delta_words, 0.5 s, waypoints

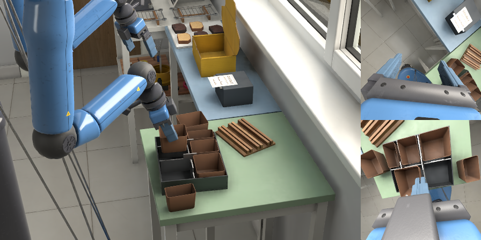R -50 905 1323, 32 94 10, 11 7 -99, 2. L -153 810 1704, 28 94 21, 76 -8 -64, 94. Base. Camera 1816, -2 54 84, 100 3 0

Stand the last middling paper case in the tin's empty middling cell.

R left 2 down 35 away 1 ccw 1 open 1 L right 0 B500500500
